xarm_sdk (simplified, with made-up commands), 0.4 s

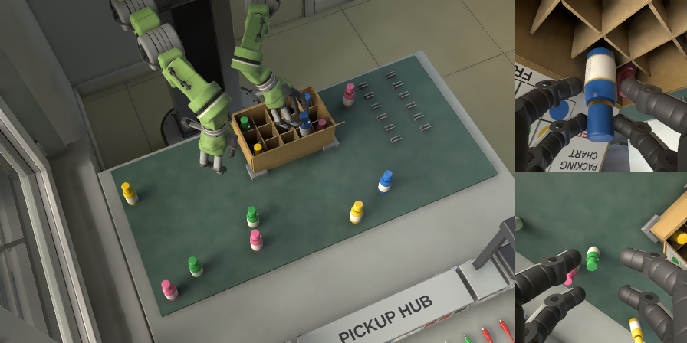R 583 -134 307, 0 -1 -100, -69 73 0, 31, tips 19 -23 146, 18 23 147, -18 23 147, -18 -23 147. L 469 141 165, 40 42 -81, -71 70 1, 30, tips 18 23 146, 18 -23 146, -18 -18 147, -18 17 147. Base. Camera 1333 -285 1647, -45 15 -88, 39 92 -4
right.set_servo_cartesian([583.2, -134.0, 306.6, -179.7, -0.2, -136.6])
right.set_gripper_position(208)
right.move_thumb(18.7, -23.4, 146.5)
right.move_index(18.4, 23.4, 146.6)
right.move_middle(-18.4, 22.8, 146.9)
right.move_ring(-18.4, -22.6, 146.8)
left.set_servo_cartesian([468.9, 141.1, 165.0, 179.0, 35.8, -135.3])
left.set_gripper_position(204)
left.move_thumb(18.5, 23.3, 146.1)
left.move_index(18.4, -23.0, 146.1)
left.move_middle(-18.4, -17.6, 147.1)
left.move_ring(-18.4, 17.3, 147.4)
base.move(0.0, 0.0, 0.0)

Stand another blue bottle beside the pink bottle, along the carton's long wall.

right.set_servo_cartesian([583.0, -134.1, 306.7, -179.7, -0.2, -136.6])
right.set_gripper_position(210)
right.move_thumb(18.7, -23.5, 146.4)
right.move_index(18.4, 23.4, 145.9)
right.move_middle(-18.4, 22.4, 146.8)
right.move_ring(-18.4, -22.0, 147.0)
left.set_servo_cartesian([468.5, 140.9, 104.9, 179.6, 35.7, -135.5])
left.set_gripper_position(202)
left.move_thumb(18.5, 23.4, 146.1)
left.move_index(18.4, -22.2, 146.0)
left.move_middle(-18.4, -5.5, 143.1)
left.move_ring(-18.4, 4.8, 143.3)
